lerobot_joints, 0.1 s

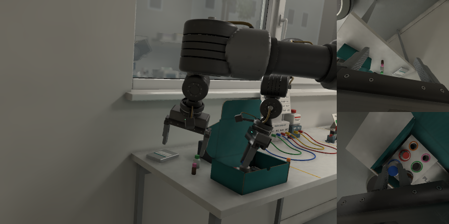R joints 99 0 -118 108 -54 -17 -23, 467 23 901, 25 20 -95, 62 -78 0, 23. L joints 94 44 -97 105 -69 -5 82, 571 257 979, 26 -19 -95, 91 39 17, 110. Torso joints 761. Base. Camera 57 988 1248, 61 -77 -18, -77 -63 7
{"right_j1.pos": 98.8, "right_j2.pos": -0.4, "right_j3.pos": -118.1, "right_j4.pos": 108.3, "right_j5.pos": -53.6, "right_j6.pos": -17.2, "right_j7.pos": -22.9, "right_grip.pos": 21, "left_j1.pos": 94.4, "left_j2.pos": 44.2, "left_j3.pos": -96.6, "left_j4.pos": 104.8, "left_j5.pos": -68.5, "left_j6.pos": -5.4, "left_j7.pos": 82.0, "left_grip.pos": 100, "t1.pos": 761.3, "forward.pos": 0.0, "left.pos": 0.0, "turn_left.pos": 0.0}

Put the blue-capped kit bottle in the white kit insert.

{"right_j1.pos": 98.0, "right_j2.pos": -0.4, "right_j3.pos": -118.5, "right_j4.pos": 107.8, "right_j5.pos": -53.2, "right_j6.pos": -17.7, "right_j7.pos": -23.5, "right_grip.pos": 17, "left_j1.pos": 94.4, "left_j2.pos": 44.2, "left_j3.pos": -96.6, "left_j4.pos": 104.8, "left_j5.pos": -68.5, "left_j6.pos": -5.4, "left_j7.pos": 82.0, "left_grip.pos": 100, "t1.pos": 761.2, "forward.pos": 0.0, "left.pos": 0.0, "turn_left.pos": 0.0}
